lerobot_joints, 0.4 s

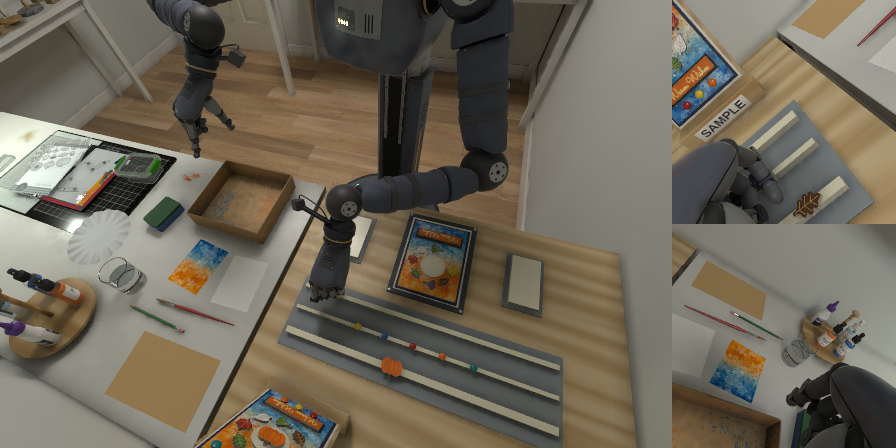R joints 78 53 -80 129 49 -86 75, 481 -167 242, 0 0 -100, 100 0 0, 65, tips 15 -8 124, 15 99 126, 6 44 74, -10 40 66, -21 39 59. L joints 23 28 -38 99 7 -76 52, 557 200 24, 0 1 -100, -98 -22 0, 14, tips 17 -27 107, 18 -67 107, 6 -43 74, -10 -41 66, -21 -39 60. Torso joints 717. Base. Camera 726 445 705, -39 -41 -83, -60 79 -11
{"right_j1.pos": 77.9, "right_j2.pos": 52.8, "right_j3.pos": -79.6, "right_j4.pos": 129.5, "right_j5.pos": 49.1, "right_j6.pos": -85.7, "right_j7.pos": 75.3, "right_grip.pos": 67, "right_thumb_x.pos": 15.1, "right_thumb_y.pos": -8.3, "right_thumb_z.pos": 124.2, "right_index_x.pos": 15.0, "right_index_y.pos": 99.0, "right_index_z.pos": 125.8, "right_middle_x.pos": 5.9, "right_middle_y.pos": 43.5, "right_middle_z.pos": 74.0, "right_ring_x.pos": -9.8, "right_ring_y.pos": 40.3, "right_ring_z.pos": 65.8, "right_little_x.pos": -21.1, "right_little_y.pos": 38.7, "right_little_z.pos": 59.4, "left_j1.pos": 22.7, "left_j2.pos": 27.9, "left_j3.pos": -37.7, "left_j4.pos": 98.5, "left_j5.pos": 6.7, "left_j6.pos": -75.8, "left_j7.pos": 51.6, "left_grip.pos": 14, "left_thumb_x.pos": 17.4, "left_thumb_y.pos": -26.6, "left_thumb_z.pos": 106.6, "left_index_x.pos": 17.5, "left_index_y.pos": -67.4, "left_index_z.pos": 107.4, "left_middle_x.pos": 6.2, "left_middle_y.pos": -43.2, "left_middle_z.pos": 74.1, "left_ring_x.pos": -10.2, "left_ring_y.pos": -40.6, "left_ring_z.pos": 65.7, "left_little_x.pos": -21.3, "left_little_y.pos": -39.3, "left_little_z.pos": 59.8, "t1.pos": 716.8, "forward.pos": 0.0, "left.pos": 0.0, "turn_left.pos": 0.0}

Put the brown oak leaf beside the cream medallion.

{"right_j1.pos": 77.8, "right_j2.pos": 52.9, "right_j3.pos": -79.7, "right_j4.pos": 129.4, "right_j5.pos": 49.0, "right_j6.pos": -85.5, "right_j7.pos": 75.3, "right_grip.pos": 67, "right_thumb_x.pos": 14.9, "right_thumb_y.pos": -7.5, "right_thumb_z.pos": 124.5, "right_index_x.pos": 14.7, "right_index_y.pos": 102.7, "right_index_z.pos": 124.4, "right_middle_x.pos": 5.9, "right_middle_y.pos": 43.5, "right_middle_z.pos": 74.1, "right_ring_x.pos": -9.9, "right_ring_y.pos": 40.4, "right_ring_z.pos": 65.2, "right_little_x.pos": -20.9, "right_little_y.pos": 38.8, "right_little_z.pos": 59.5, "left_j1.pos": 23.8, "left_j2.pos": 24.5, "left_j3.pos": -39.6, "left_j4.pos": 93.5, "left_j5.pos": 2.4, "left_j6.pos": -74.3, "left_j7.pos": 55.7, "left_grip.pos": 15, "left_thumb_x.pos": 16.9, "left_thumb_y.pos": -25.8, "left_thumb_z.pos": 107.1, "left_index_x.pos": 17.2, "left_index_y.pos": -67.9, "left_index_z.pos": 107.7, "left_middle_x.pos": 6.2, "left_middle_y.pos": -43.4, "left_middle_z.pos": 73.7, "left_ring_x.pos": -10.3, "left_ring_y.pos": -40.6, "left_ring_z.pos": 65.5, "left_little_x.pos": -21.1, "left_little_y.pos": -39.5, "left_little_z.pos": 59.0, "t1.pos": 717.8, "forward.pos": 0.0, "left.pos": 0.0, "turn_left.pos": 0.0}
